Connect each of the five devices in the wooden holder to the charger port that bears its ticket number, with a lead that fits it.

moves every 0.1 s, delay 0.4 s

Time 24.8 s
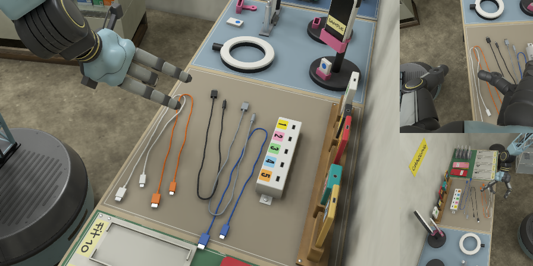C547 R463640420530581550587498451059t500449676i530625657m500532661r470625657e379492414

R512508473490500504500t500508496
R512508473490500504500t500507499
R512508474490500504500t500506501
R512509474490500504500t500506501
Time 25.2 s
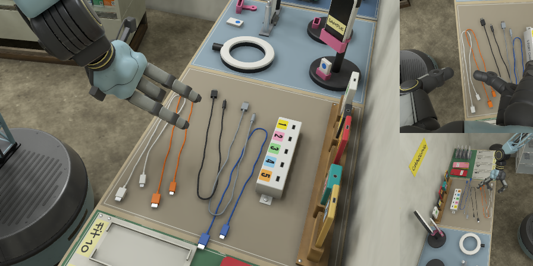C547 R467644408524590537587496452037t500464660i530625657m500524660r470625657e385494418

R513509474490500503500
R513509474491500503500t500501499i500499501m500496499r500499501
R513508474491500503500t500504497i500495505m500490495r500495505
R513509473491500502500t500502500i500501500m500501500r500501500
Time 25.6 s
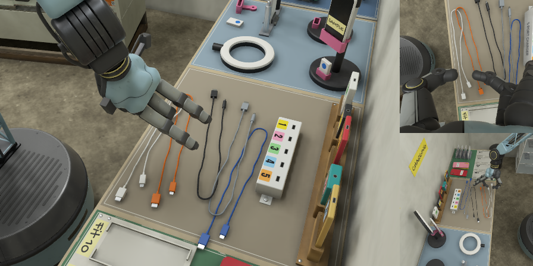C547 R472647396519595525588495452027t500472658i530625657m500522660r470625657e393497421

R513509474491500502500i500501499m500503501r500501499
R514509474492499503500
R515509474491500503500i500501499r500501499
R514510475491500502500i500503497r500503497
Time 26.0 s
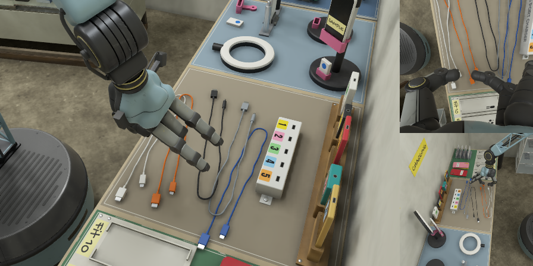C547 R477651384514598513588494453018t500476657i530623659m500516658r470623659e401503423

R514509475491500502500e521518512
R515510475490500503500e523520513
R516510476490500503500e522521512
R515510476490500503500
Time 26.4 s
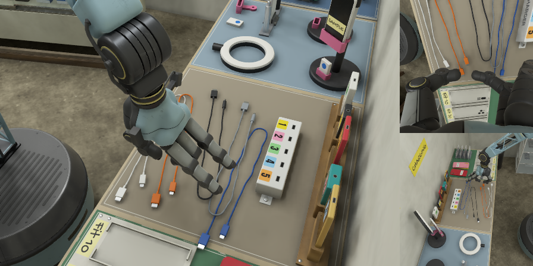C547 R483655372510600501589492454021t500476658i530622659m500521660r470622659e409510425

R514510476490500503500
R515511477489499503500
R514511478488500503500
R513510481488500503500
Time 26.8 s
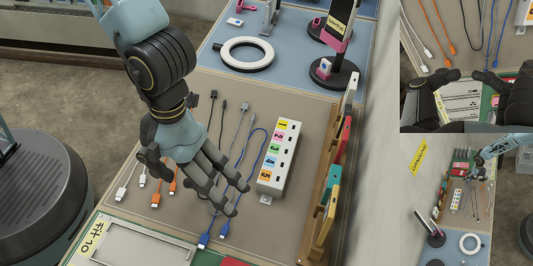C547 R490659360504599487589490456022t500476658i530622659m500521660r470622659e418519429

R512510484489500503500
R510509487489500503500
R508509489489500504500
R506508493490500503500
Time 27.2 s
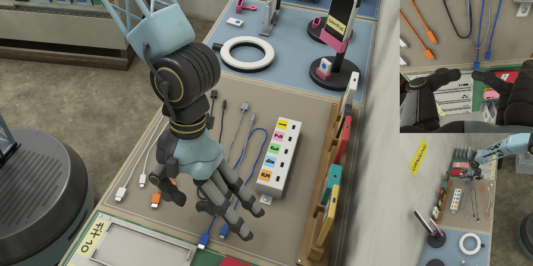C547 R495663351500596474590488457022t500476658i530622659m500521660r470622659e427530434

R503507495491500503500
R502504498493500502500
R501503500496499501500
hold
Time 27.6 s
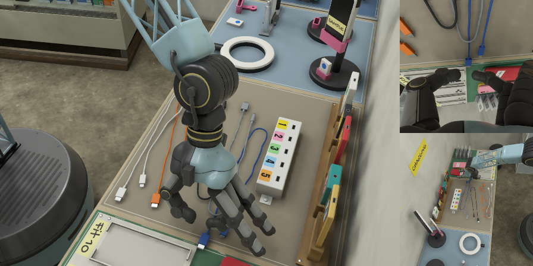C547 R499667345494591458590487459022t500476658i530622659m500521660r470622659e434540441

R499500499499500500500
hold
hold
R500500500
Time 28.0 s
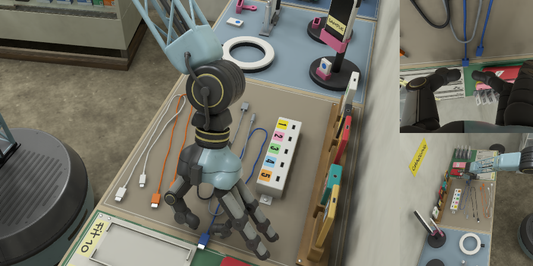C547 R500668344493588453591486461022t500476658i530622659m500521660r470622659e437544445

R500502501
R501505502500499500500
R501506502
R501506501
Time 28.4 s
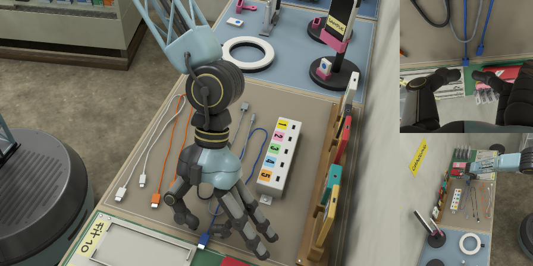C547 R500668344493587452591486461022t500476658i530622659m500521660r470622659e437544446

R501505502500499500500
R501505502
R501505501
R501506501
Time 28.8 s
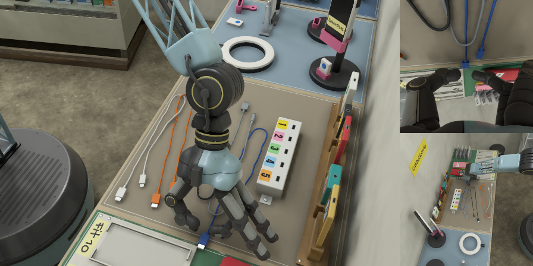C547 R500670345493587452591486461022t500476658i530622659m500521660r470622659e437545446

R500506501
R500505501500499500500
R500505500
R500505499
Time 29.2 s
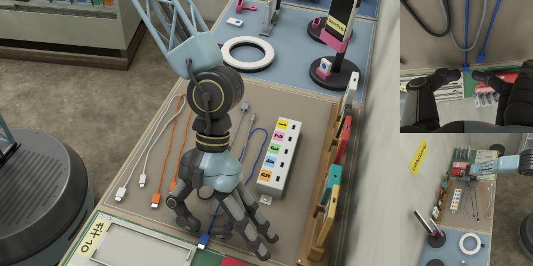C547 R501673345493587452591486462022t500476658i530622659m500521660r470622659e438547446

R500505500
R500505500
R500500500
hold
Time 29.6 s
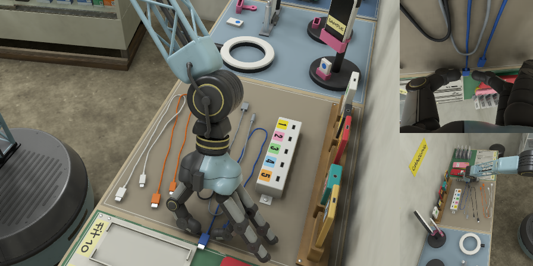C547 R501675345494587452592486463022t500476658i530622659m500521660r470622659e438548446

hold
Rt500499500
hold
hold
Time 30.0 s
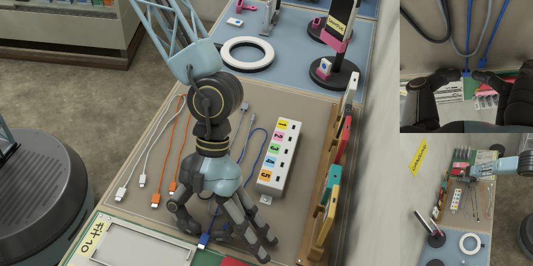C547 R501675345494587452592486463021t500477658i530622659m500521660r470622659e438548446

Rt500501500i500503498m500499500r500503498
Rt500505500m500496500
hold
Rm500496500
Rt500503500m500496500
Rt500503500m500496500
Rt500503500m500496500
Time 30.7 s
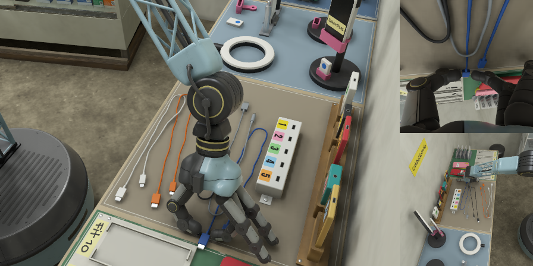C547 R501676345494587452592486463016t500479658i530624657m500518660r470624657e438548446

Rt500499500m500499500
Rt500501499i500497502m500496498r500497502
Rt500501498i500493506m500495497r500493506
Rt500503498m500495497
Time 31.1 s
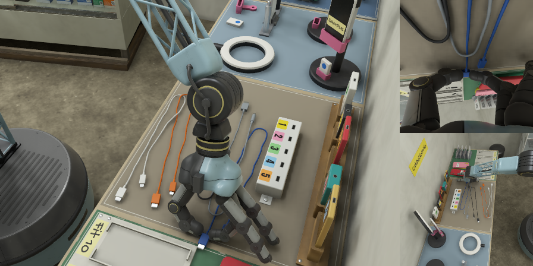C547 R501675345494587452592486463010t500482658i530624657m500515660r470624657e438548446

Rt500504498i500494505m500494497r500494505
Ri500492506m500493497r500492506
Rt500503499i500492506m500495498r500492506
Ri500492505r500492505
Ri500492505r500492505
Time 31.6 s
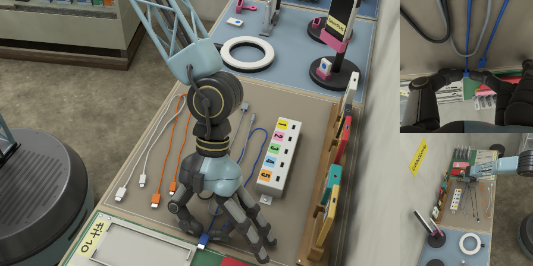C547 R501675345494587452592486463010t500481658i530618662m500515660r470618662e438548446

R499498500t500505497i500493504m500491495r500493504
R499496500500501500500t500506497i500493504m500489495r500494503
R500493501500502499500t500507496m500489494
R501491501500504496500m500488494r500499501
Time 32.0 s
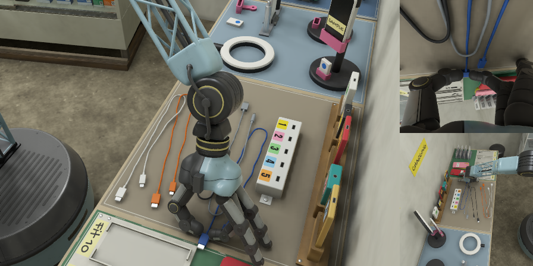C547 R501675345494587452592486463010t500482658i530610668m500515660r470609669e438548446

R502489501501508493500i500497502r500498501
R503489502501510491500i500495503r500496503
R504490503500512489500i500494503r500494503
R506490506500513487500t500509495i500495503m500486492r500495503
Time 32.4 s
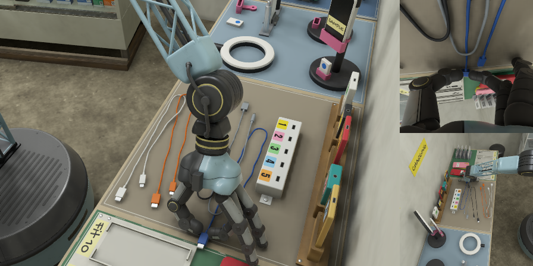C547 R501674346494587452591485461010t500482658i530603672m500514660r470602672e438546447

R508489507500513486500t500510494i500496502m500485491
R509489507500513486500t500511494i500498501m500484491
R512489509499512486500i500500499m500483491r500500499
R513489511499512486500t500512494i500502499m500482490r500502499
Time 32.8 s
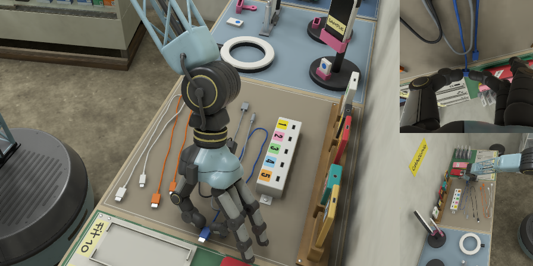C547 R502669347500588453580472448010t500482658i530598675m500514660r470598675e437542449

R514488512499512485500t500512493i500504498m500481489r500503498
R514489512498511485500t500513492
R516489512498511485500m500480488r500502499
R516490514498511485500m500480487r500501500
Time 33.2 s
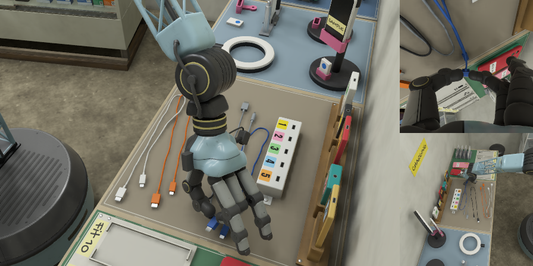C547 R508664351510586451559455433009t500482658i530596675m500514660r470597675e436538455

R516490513499510484500t500514491m500479487
R516490514500508484500t500515491i500499500m500478486r500498501
R516490512502506484500
R516492512504505483500t500515490i500498501m500477485r500497501
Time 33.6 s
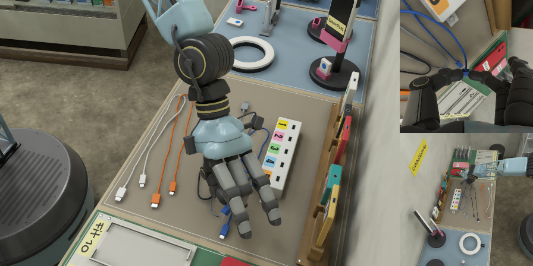C547 R514659355520582447538443427009t500482659i530599674m500514660r470600674e437538465

R514493511506504483500i500497502m500478486r500497501
R514492511508503483500t500512492i500496502m500482489r500497501
R513493511508503483500t500511493m500484491r500497501
R513493510508503483500t500512492m500482489
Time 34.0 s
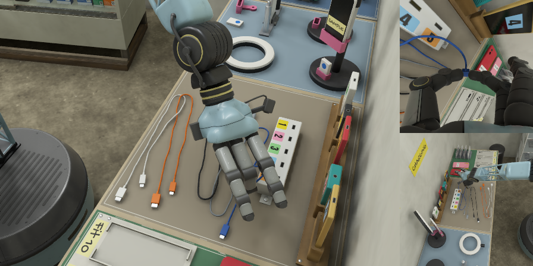C547 R522655361534576445512438422009t500482659i530598674m500514660r470598675e435534468

R513494510509503483500t500514491m500480487r500499500
R512494509509503483500t500515490m500477486
R511496509509503483500t500516490m500476485r500501500
R511497509510504483500
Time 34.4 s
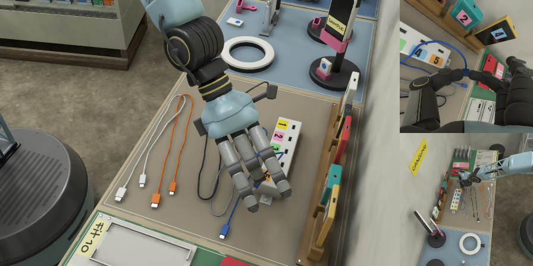C547 R528652365548572449495445417009t500482659i530594676m500514660r470594676e430525457

R509498507510504484500
R508499506510504484500
R507501505510504484500
R506503504511504484500
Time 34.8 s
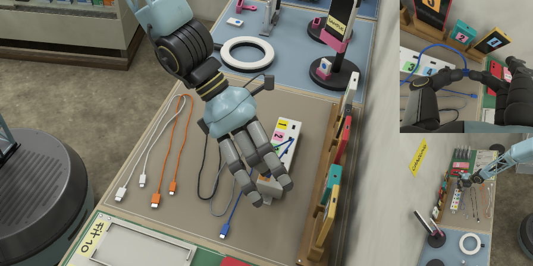C547 R533650369562564454478458412009t500482659i530594676m500514660r470595676e422520437

R503504503510504485500
R502504502508504487500
R501503501506502491500
R501503500504501494500t500515490m500479487r500499500
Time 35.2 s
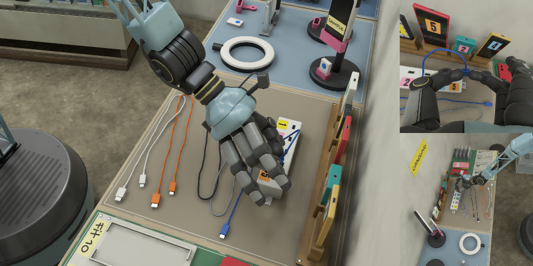C547 R537650372572554457464477410009t500482659i530594676m500514660r470595676e416523420

Rt500512492i500499501m500483490r500498501
Rt500509494i500497501m500488493r500496502
Rt500508495i500498501m500489494r500499501
R499500500i500499500
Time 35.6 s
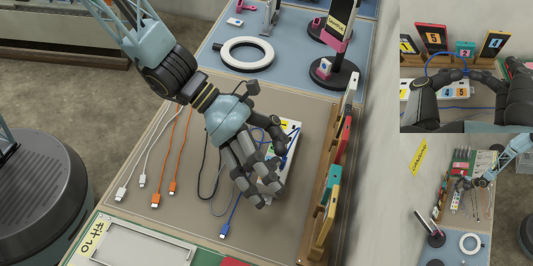C547 R537651372578547459457493410009t500482659i530594676m500514660r470595676e414527411

Ri500502499r500502499
hold
R500501500501500500500
R499503500501499500500
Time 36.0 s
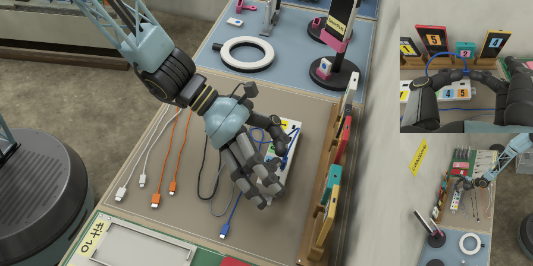C547 R538652372579546459456495410009t500482659i530592677m500514660r470592677e414527410

R499505500502498499500
R499506501502498499500
R499506501502498499500
R499505502501498500500
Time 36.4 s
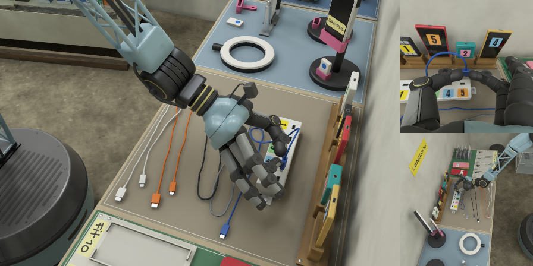C547 R537652372579546460457496410009t500482659i530594676m500514660r470594677e413528409

R499505500502498500500
R500505501502498499500
R499506500502498499500
R499506500502497500500
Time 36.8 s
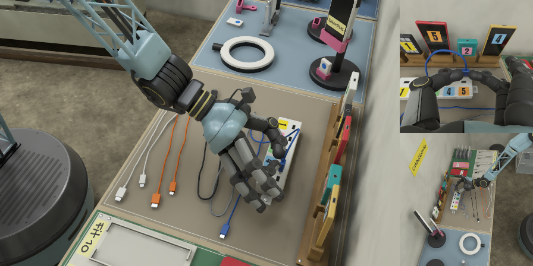C547 R537655373581546463459498409009t500482659i530594676m500514660r470594677e412530406

R499505500
R499505501501498499500
R500505502501498499500
R499505500
